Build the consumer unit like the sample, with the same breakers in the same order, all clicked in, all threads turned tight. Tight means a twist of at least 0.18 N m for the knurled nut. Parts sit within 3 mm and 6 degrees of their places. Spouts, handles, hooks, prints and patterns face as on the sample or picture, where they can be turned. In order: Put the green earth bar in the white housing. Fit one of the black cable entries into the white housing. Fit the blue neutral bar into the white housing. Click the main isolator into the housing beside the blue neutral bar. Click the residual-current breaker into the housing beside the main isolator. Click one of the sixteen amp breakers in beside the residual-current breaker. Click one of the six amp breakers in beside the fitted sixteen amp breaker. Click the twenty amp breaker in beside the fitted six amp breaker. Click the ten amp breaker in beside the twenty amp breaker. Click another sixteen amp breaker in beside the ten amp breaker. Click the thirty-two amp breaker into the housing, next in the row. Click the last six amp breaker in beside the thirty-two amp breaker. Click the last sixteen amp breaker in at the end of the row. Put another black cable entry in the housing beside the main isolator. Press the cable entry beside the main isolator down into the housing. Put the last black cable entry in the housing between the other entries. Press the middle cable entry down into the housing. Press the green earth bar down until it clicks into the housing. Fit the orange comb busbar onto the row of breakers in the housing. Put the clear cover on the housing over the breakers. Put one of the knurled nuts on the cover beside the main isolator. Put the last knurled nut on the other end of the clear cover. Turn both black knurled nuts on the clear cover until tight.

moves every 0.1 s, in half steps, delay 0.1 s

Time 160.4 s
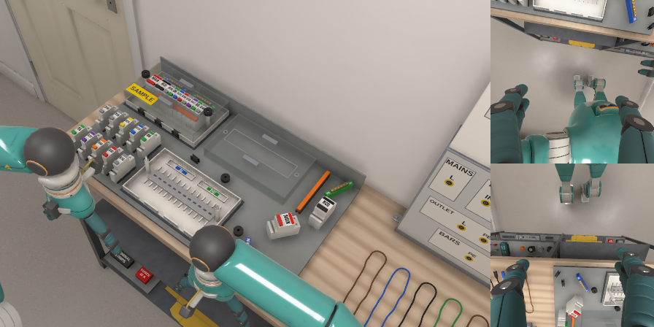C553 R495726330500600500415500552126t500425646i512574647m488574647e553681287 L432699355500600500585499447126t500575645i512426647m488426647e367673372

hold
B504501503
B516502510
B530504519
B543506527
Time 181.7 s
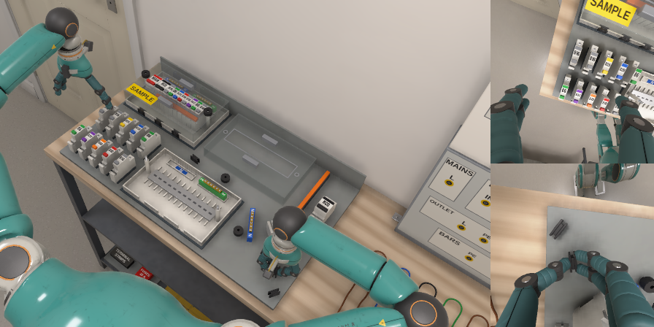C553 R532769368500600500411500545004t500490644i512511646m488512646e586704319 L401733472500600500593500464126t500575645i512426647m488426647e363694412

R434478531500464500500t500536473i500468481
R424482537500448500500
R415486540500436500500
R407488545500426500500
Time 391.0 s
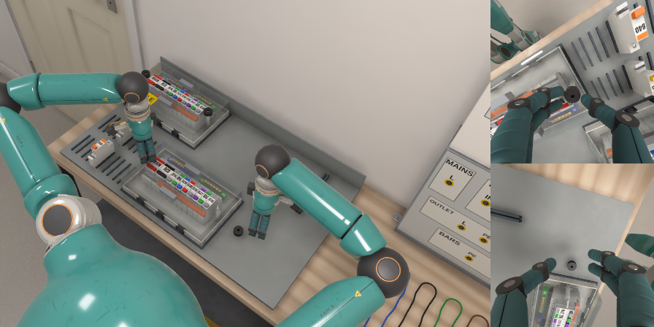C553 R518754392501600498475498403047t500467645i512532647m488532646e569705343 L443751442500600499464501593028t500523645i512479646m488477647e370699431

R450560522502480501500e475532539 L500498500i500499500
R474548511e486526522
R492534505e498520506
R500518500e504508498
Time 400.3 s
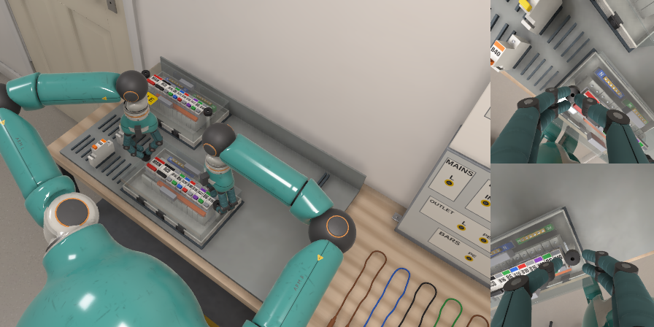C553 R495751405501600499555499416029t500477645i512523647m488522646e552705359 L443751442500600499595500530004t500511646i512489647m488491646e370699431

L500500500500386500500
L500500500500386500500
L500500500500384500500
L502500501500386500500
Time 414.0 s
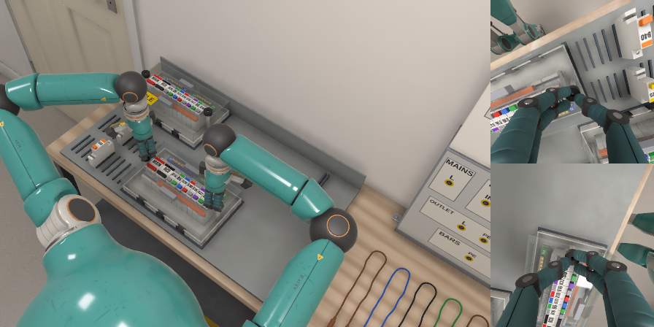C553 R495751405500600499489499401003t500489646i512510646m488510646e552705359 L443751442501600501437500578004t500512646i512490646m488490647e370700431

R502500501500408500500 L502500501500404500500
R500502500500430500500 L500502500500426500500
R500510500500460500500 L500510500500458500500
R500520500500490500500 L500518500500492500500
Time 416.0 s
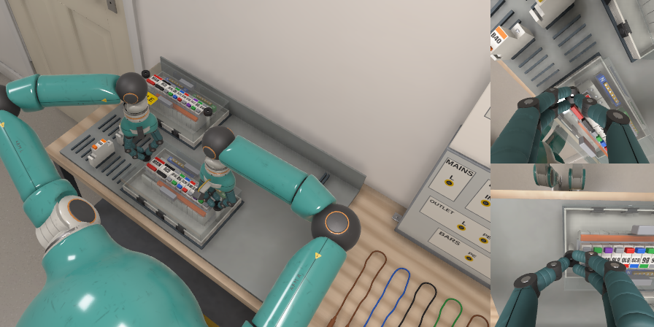C553 R495752405500600500430500571003t500487646i512508646m488508646e551694356 L443752443501600500600499503003t500510645i512490646m488490646e370700431

R502514504497618501500i500507503m500508503e495484497 L500516500499618502500i500498501
R502516504498618499500e493480496 L500516500499618502500t500502501
R502516504498618499500t500504499i500507503m500508503e494480494 L500516500499618502500
R504516505500618500500e493482496 L499516502499618502500
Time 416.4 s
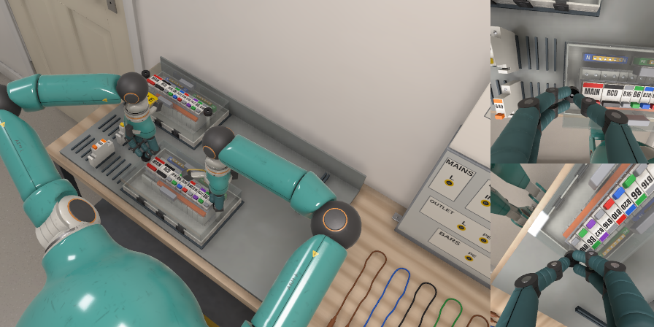C553 R495752405500600501510499600003t500488646i512509646m488509646e550689355 L443752442500600500566500425003t500510646i512490647m488490647e370701432

R504516505498618499500i500507503e491480496 L499516502499618502500t500503501
R505516503498618499500i500508503e489478495 L499516502500618500500
R505516503499618502500m500508503e489478495 L499516502500618500500
R505516503499618502500e489478495 L499516502499618502500t500503501
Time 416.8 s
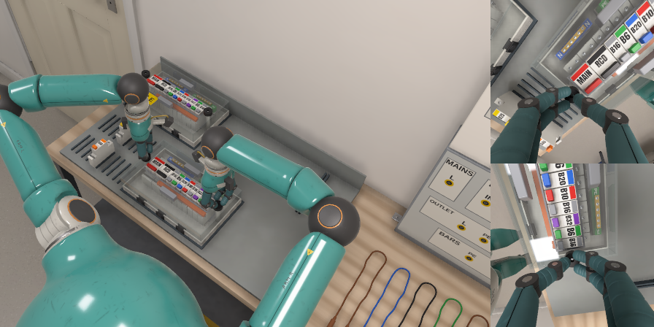C553 R495752405501600501582499557003t500489646i512509646m488509646e547683354 L443752442500600501485501401003t500510645i512490647m488490647e370701432

R506516502498618499500t500503498m500508504e486478496 L501516503499616502500
R506516502498614499500i500508503e483478496 L502516501500614500500
R504516500498598499500e486480496 L500516500500598500500
R504516500499576502500e489486498 L500516500500576500500
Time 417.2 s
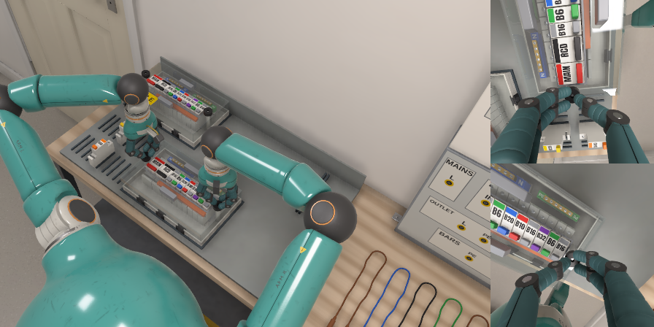C553 R495752405501600500597499476004t500489645i512510646m488510646e544677352 L443752442500600501416501445003t500511645i512490647m488490647e370701432

R504516500499544502500 L501516503499544502500
Rt500499501 L501516503499518502500t500503502
R504518500498504499500t500497501
Li500497501
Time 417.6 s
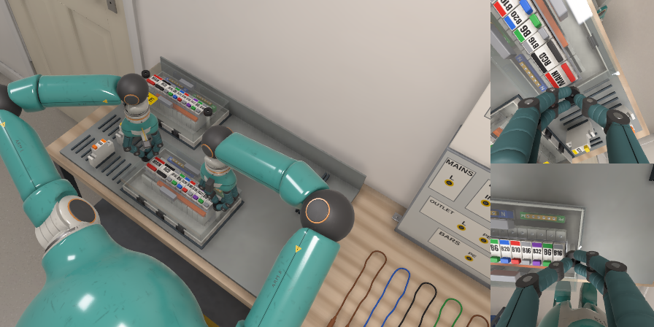C553 R495752405500600500588500452002t500491644i512510647m488510647e543676352 L443752442500600501405500469003t500511645i512491646m488490646e370701432

R504516500 L502514501
R504508500t500499501 L502506501
R504500500498498499500 L502498501498496499500
R504496500500474500500i500503501 L501496503500472500500
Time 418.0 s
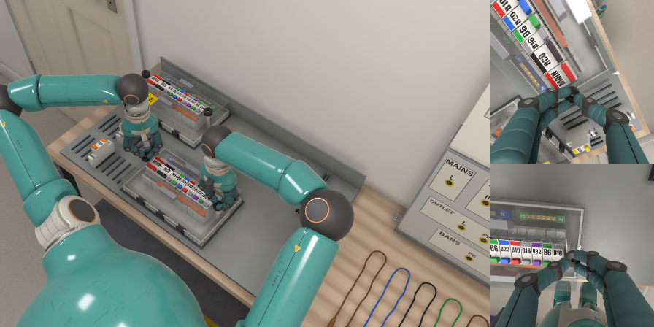C553 R495752405501600499588499452006t500489645i512514648m488510647e543676352 L444752442500600501405500469005t500511646i512489647m488490647e370701432

R502498501500442500500i500496499 L500496500500444500500i500501500
R498500499500414500500i500494498m500497499 L500498500499418502500t500499499
R497500501500396500500m500494497e516524505 L499500502499398502500t500498499
R499500502499388502500m500494497 L499502502500388500500t500498499
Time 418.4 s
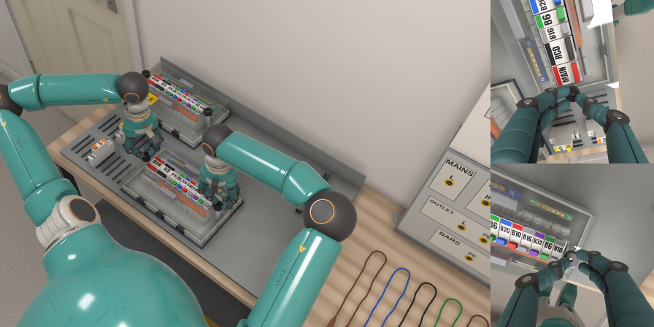C553 R495751405501600500600499500008t500488646i512512648m488515649e546681353 L443751442499600500431499428006t500513646i512489647m488490647e371701432

R499500502499386502500e515526507 L500500500500386500500
R500500500500384500500 L500500500499388502500
R500500500500384500500 L500502500499388502500
R499502502500386500500e510526507 L500502500499388502500
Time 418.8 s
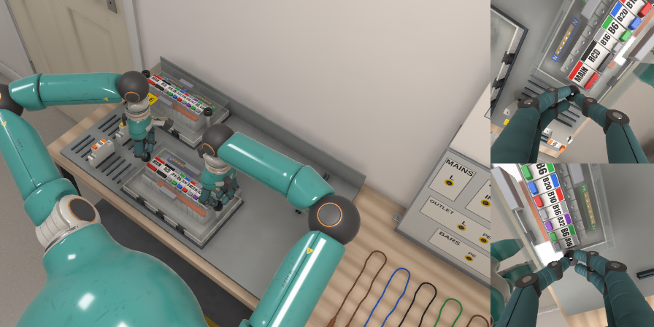C553 R495751405501600500564499577005t500488646i512511647m488511647e549687355 L443751443499600499509500400005t500512646i512489647m488490647e371701433

R497502501500386500500 L500500500500388500500
R498500499500384500500 L498500499500388500500
R498500499499384502500e507526507 L498500499499386502500
R498502499500386500500 L500500500499386502500
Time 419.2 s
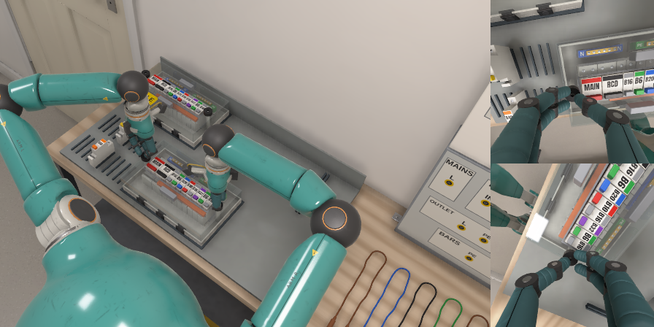C553 R495751405500600500482500598005t500488646i512510647m488511647e551693356 L443752442500600499581500441005t500511646i512489647m488490647e370701432

R498502499500386500500e504520505 L500500500500388500500
R500502500500384500500 L500502500500388500500
R501498498500384500500 L501500498499388502500
R501500498500386500500e501516506 L501500498499388502500
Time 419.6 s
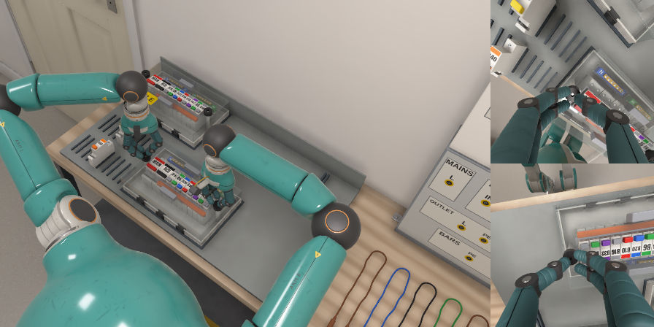C553 R495751405499600500413499549005t500488646i512510647m488511647e552698357 L443752442501600499597500523005t500511646i512489647m488490647e370700431

R500502500500386500500 L500500500499388502500
R498500499500384500500 L500500500500386500500
R501502498500386500500e498516506 L500502500500390500500
R501500498500386500500 L500502500499406502500
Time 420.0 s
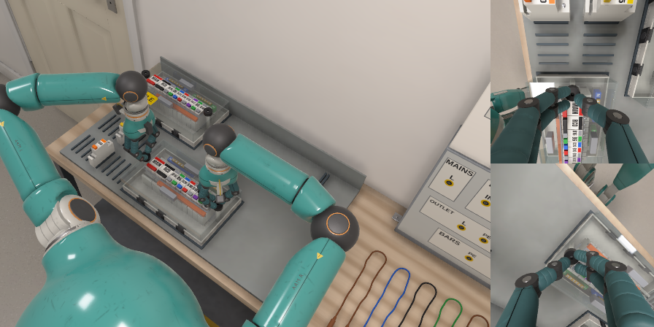C553 R495751405499600499406499465005t500488646i512510647m488511647e552702358 L443751442501600500546500589005t500511646i512489647m488490647e369699431

R503500499501386498500 L500502500497428501500
R502500501500384500500 L500510500500460500500
R500500500500384500500e498512503 L498518499500492500500
R500500500500386500500 L500516500500528500500
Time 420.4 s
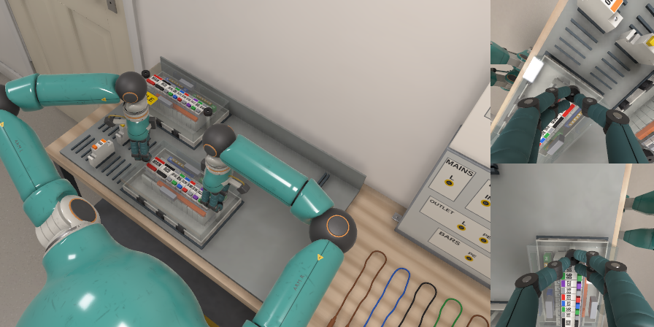C553 R495751405500600498467499406005t500488646i512510647m488511647e552705359 L443752442501600500505500600005t500512646i512490647m488490647e369699430

R501502503500388500500 L500516500500558500500
R500502504500404500500e498508503 L501514503500586500500t500498499
R501502503500428500500 L501514503500606500500
R502510501500458500500 L501514503501614498500
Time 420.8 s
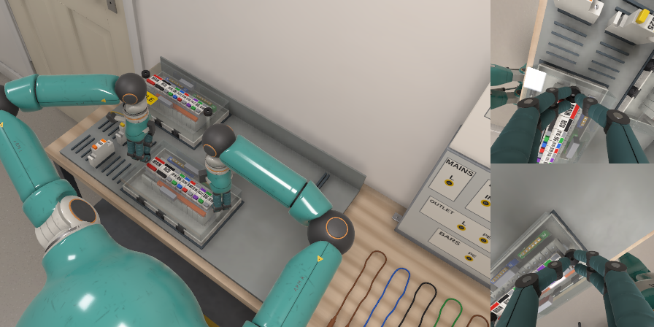C553 R495751405501600499541499409005t500488646i512510647m488511647e552707360 L443753442501600499551500586005t500512646i512490646m488491646e369700431

R502520501500490500500 L501514503501614498500t500497499
R499516502500528500500 L501514503501614498500
R499514502500560500500 L502514501500616500500
R499514502500588500500e501494498 L502514501500616500500m500498501
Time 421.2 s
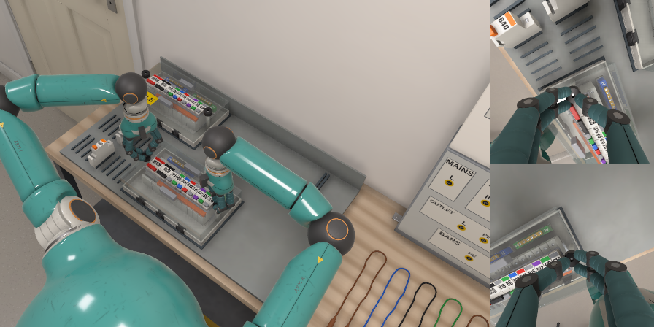C553 R495752405501600499539499408005t500488646i512510647m488510646e552708360 L443753442500600499598500519005t500512646i512490646m488491646e370700431

R499514502500606500500t500501499e502490497 L502514501498616499500t500496498
R498514503500616500500e502492497 L502514501499616497500
R498514503499618502500m500499502e502490497 L502514501499616497500i500499502
R498512503497618501500 L502514501498616499500
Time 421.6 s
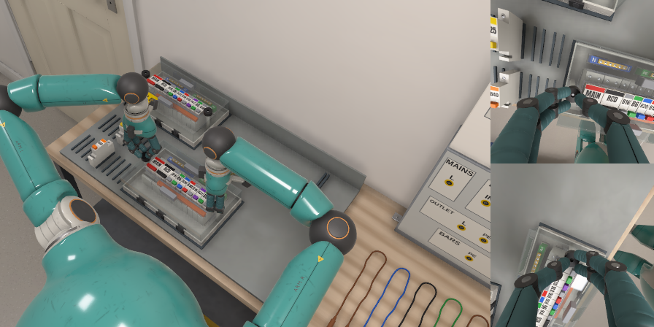C553 R495752404500600499462500408005t500488645i512510647m488510645e552705359 L443753442500600500578500438005t500512646i512490646m488490646e370701432

R500512504498618499500 L502516501498616499500i500500502m500498502
R500514504498616499500t500503499m500501502 L502516501498614499500t500496499
R500514504500616500500e500486496 L503516499500614500500
R501514506500618500500t500504499 L503516499499616502500m500497501
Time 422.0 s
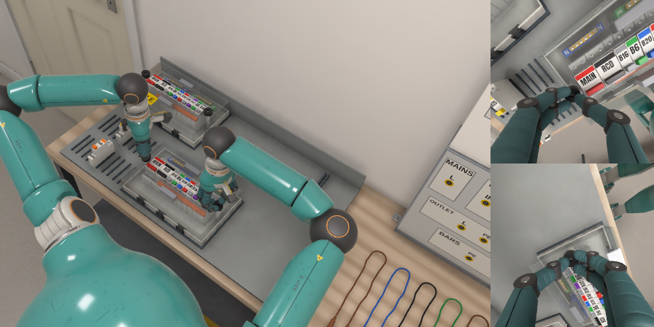C553 R495752405499600499405499469006t500487646i512510647m488509646e552702358 L443752443500600501505501400005t500512646i512490647m488491647e370701432

R501514506498618499500 L503516499497616501500e502500501
R502514504498618499500t500505499m500502503 L503516499497616501500t500496498
R502514504498618499500e498484496 L503516499497612501500t500495498
R502514504499618502500m500503503e499482494 L501516498497596501500i500500501
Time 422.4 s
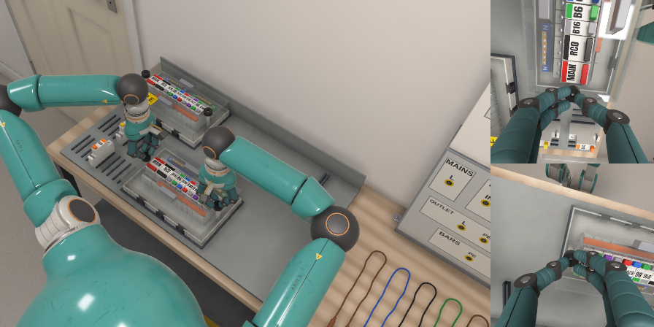C553 R495752405500600500415500553006t500487646i512510647m488508646e552698357 L443753443500600502428501430005t500512646i512490647m488490647e370701432

R503516502499618502500t500506498e497486498 L501516498499576502500
R502516501497618501500e497488498 L502516497499546502500m500501500
R502516501497618501500t500507498m500504503e495484497
R502516501497596501500m500505502e494486498 L499514497t500494497m500502499
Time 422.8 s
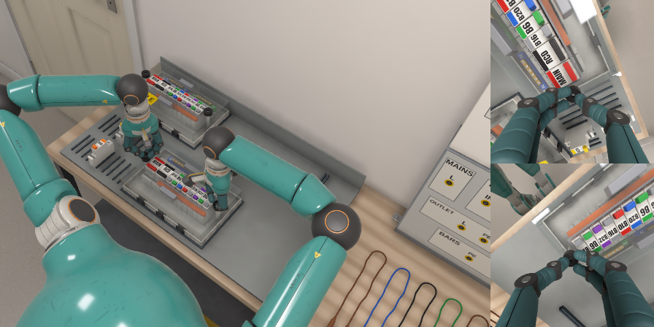C553 R495752405500600501487499599005t500487646i512510647m488508647e551693356 L444753443501600502405501468006t500512646i512490646m488489647e370700432

R502516501497548501500t500507497
Rt500507497 Lt500494497
Rt500507497 Lt500493497
R501500503500500500500 L501502503500500500500i500499502
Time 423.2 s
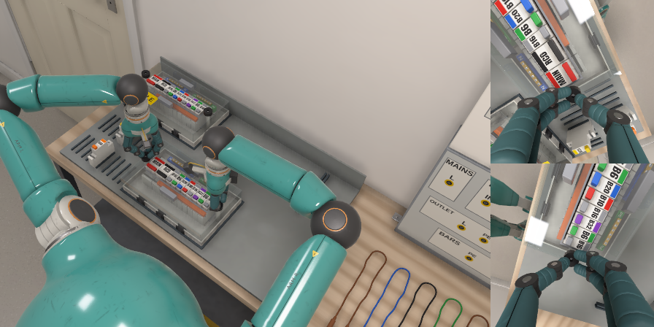C553 R495752405500600501518499598005t500488646i512510647m488510646e550692356 L444753443501600502405501469005t500512646i512490646m488490646e370700431

Rt500507497m500504503
R501502503
Lt500500501
Rt500499500 Lt500504502
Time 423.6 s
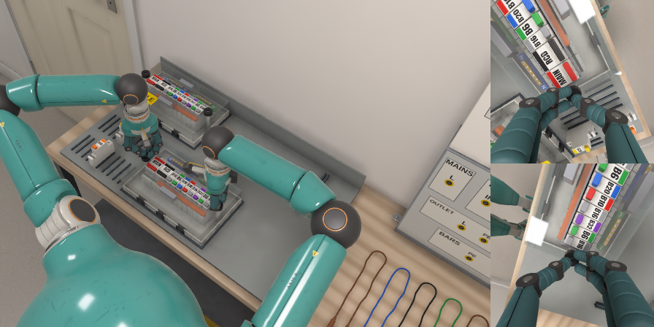C553 R495752405500600501517499599000t500494644i512510647m488510647e550691356 L444752443501600502405502468000t500506643i512491647m488490646e370700431

Rt500495502 L500502500t500510502i500492501m500494500
R502502504497502501500m500504501 L498502499497502501500t500515501i500483501m500488500
R502502504496492500500 L498500496494494501500i500481500
R502500501497466501500m500502500 L498498499496468500500t500508500i500490499
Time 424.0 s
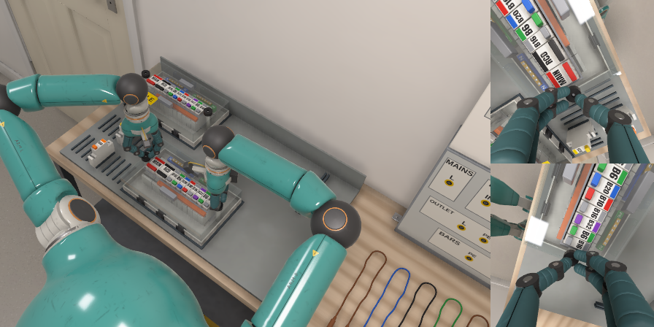C553 R495752406500600499517500599004t500490645i512510647m488512648e550692356 L443753443501600500405501468019t500518645i512481648m488483646e370700431

R500498500499438502500m500498499 L500498500498440499500i500499499
R500498500500412500500e506516502 L500500500499416502500t500501500
R498500499500394500500m500498499 L500500500499400502500i500503500
R498502499500386500500e504520505 L500500500500394500500
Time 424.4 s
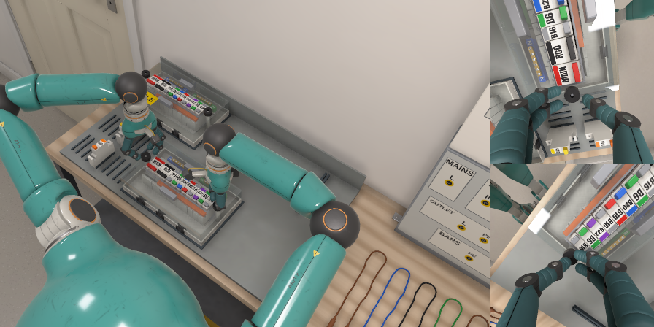C553 R495752406500600499464501593004t500489645i512510647m488511647e551696357 L443752442501600499433500426029t500523645i512477647m488478646e370700431

R498500499499386502500 L500500500499394502500i500501500
R501500498500386500500e505520503 L500502500499394502500
R500502500500386500500 L500502500499394502500
R500500500500386500500e502518504 L498500499500394500500
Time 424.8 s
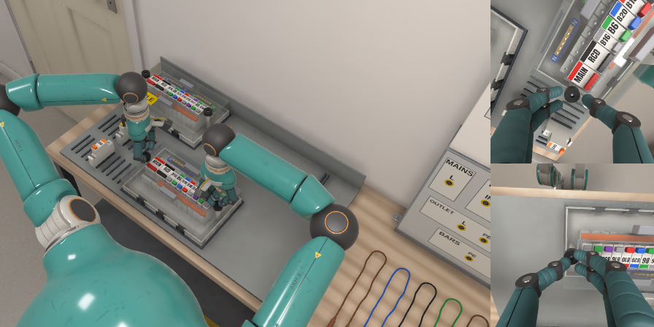C553 R495752405501600499405501532004t500489645i512510647m488510647e552700358 L443752442501600500508500400028t500523645i512478647m488478646e370700431

R498500499499386502500 L498500499500392500500
R501500498499386502500e503516502 L498500499499394502500
R503502499502386501500 L500502500499394502500
R503502499502386501500e503512502 L502502501499392502500
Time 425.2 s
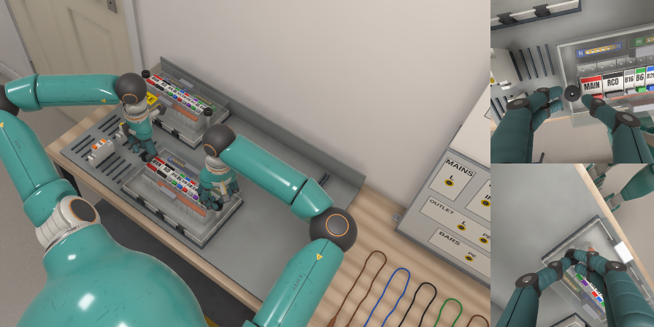C553 R495752405500600499414500449004t500489645i512510647m488510647e552704359 L443752442500600501578500437028t500523645i512478647m488478646e370700431

R500500500500386500500 L500500500499394502500
R500498500500386500500 L500498500500394500500
R500502500500386500500 L500500500500392500500
R500502500500386500500e502512501 L500500500499392502500
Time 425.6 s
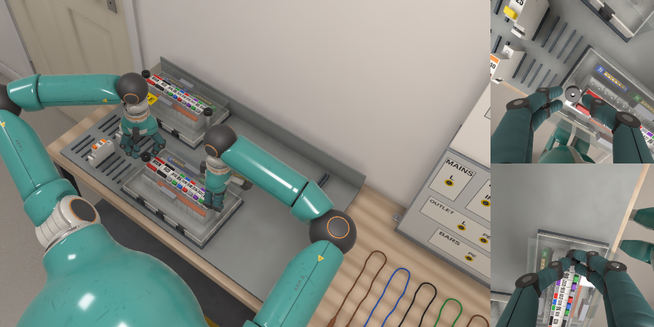C553 R496752405500600499483499401004t500489645i512510647m488510647e552708360 L443752442500600500599500513028t500523645i512478647m488478646e370700431

R502500501500392500500 L500500500499398502500
R502500501500408500500 L500500500500416500500
R500504500500432500500 L500502500500438500500
R500512500500466500500 L501510503499468502500
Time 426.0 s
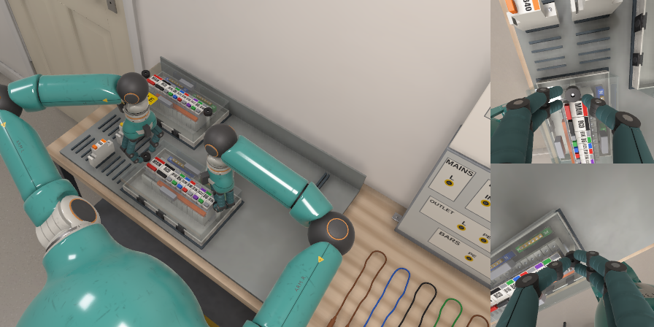C553 R496752405500600499555499416004t500489645i512510647m488510647e552710360 L443752442500600500568500574028t500523645i512478647m488478646e370701432

R500518500500500500500 L501514506
R500518500500534500500e505500496 L501512506500498500500
R500518500500564500500t500499501e505498496
R500518500498592499500e501494498
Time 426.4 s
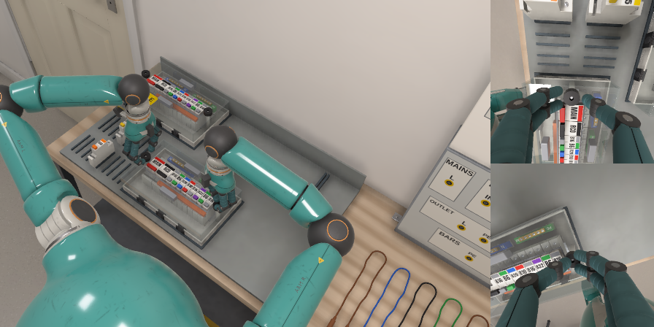C553 R496752405500600500548500412004t500490645i512510647m488511646e553709360 L443754443499600500560501580028t500523645i512478647m488478646e370701432

R498518499498610499500t500498501m500499501 L500502500
R498518499498616499500
R497518501498618499500
R496518502498618499500e497492501
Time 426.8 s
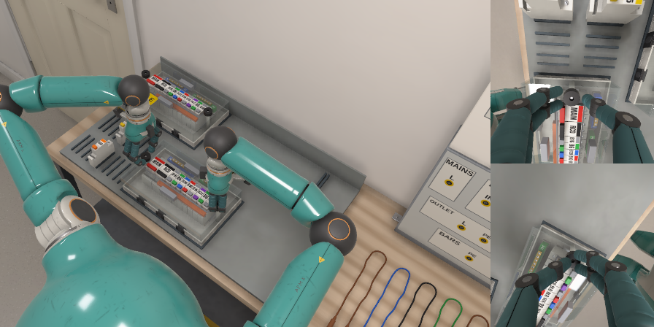C553 R496752405500600500470500405004t500490645i512510647m488511646e553707359 L443755443499600500561501580028t500523645i512478647m488478646e370701432

R496518502500618500500t500497502m500498501e498488499
R498518503500618500500m500499501e497492501
R498518506497618501500e499496502 L501500503
R498518506497618501500t500497502i500499499e498494499
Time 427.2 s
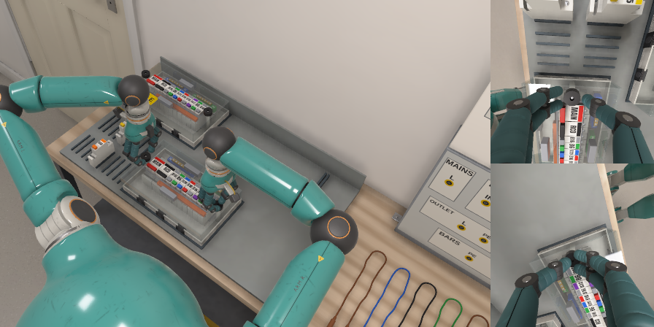C553 R495752405501600500408500462003t500490645i512511647m488509646e552704359 L443754443499600500561500580028t500523645i512478647m488478646e370701432

R498520506500618500500e498492499
R500520504500618500500t500496502m500501501e499490497
R501520506499618502500i500498499m500502501e498492499
R501520506499618502500e499490497
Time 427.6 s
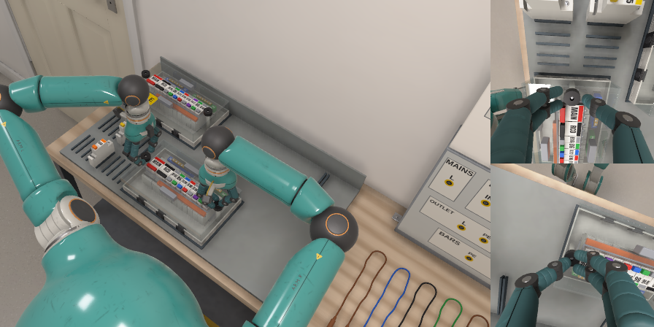C553 R495752405501600500411501546003t500489645i512511647m488508646e551700358 L443755443499600500561501580028t500523645i512478647m488478646e370702432

R502520504500618500500m500503501
R502520504500618500500
R502520504499618502500m500504501
R502520504500618500500e502488494
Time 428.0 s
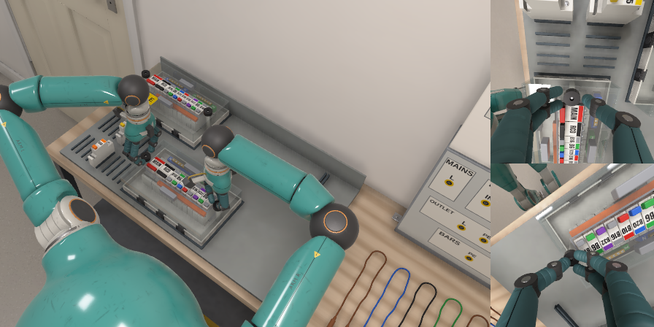C553 R495752405501600499479501598004t500489645i512510646m488508646e551696357 L443754443499600500561501580028t500523645i512478647m488478646e370701432

R502520504500618500500i500498500m500504502e499484494
R503520502500618500500i500499500m500504502e499484494
R503520502501618498500e500484493
R503520502501618498500e497482493
